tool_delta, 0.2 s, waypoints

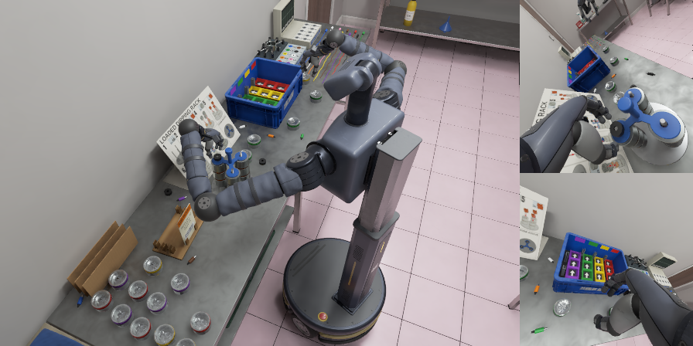R 189 992 1534, -7 100 -6, -63 0 78, 42, tips 15 18 125, 24 75 126, 6 75 125, -10 40 66, -22 39 60. L -227 1084 1118, 0 100 -1, -46 -1 -89, 42, tips 15 -18 124, 24 -75 125, 6 -75 125, -10 -40 66, -21 -40 59. Base. Camera 1305, -3 74 67, 100 4 0

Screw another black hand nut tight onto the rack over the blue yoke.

R501500500500500500501t500499500i500501500m500500500r500501499l500500500 L492527480499499482501t499501500i500500500m500500500r500500500l500501501 B500500500
